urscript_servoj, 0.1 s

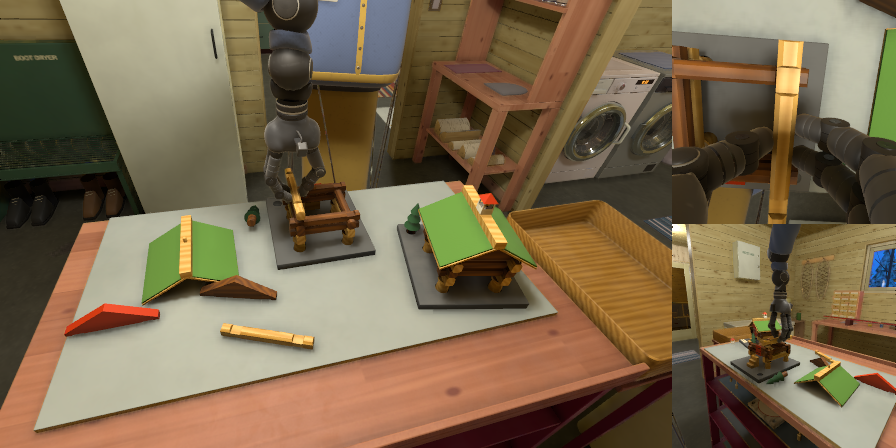R joints 113 25 -126 117 -58 7 -109, 659 -95 165, 0 -1 -100, 29 -96 1, 13, tips 0 -19 176, 15 17 178, -15 16 178. Torso joints 817. Base. Camera 1296 -7 617, -76 1 -65, -2 100 5
servoj([1.9701, 0.4362, -2.2040, 2.0406, -1.0200, 0.1245, -1.9074])
rq_move(233)
set_thumb([0.000, -0.019, 0.176])
set_index([0.015, 0.017, 0.178])
set_middle([-0.015, 0.016, 0.178])
set_torso([0.817])
set_base([0.000, 0.000, 0.0000])

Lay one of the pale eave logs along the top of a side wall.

servoj([1.9673, 0.4362, -2.2086, 2.0410, -1.0146, 0.1201, -1.9081])
rq_move(255)
set_thumb([0.000, -0.010, 0.173])
set_index([0.015, 0.010, 0.176])
set_middle([-0.015, 0.009, 0.175])
set_base([0.000, 0.000, 0.0001])
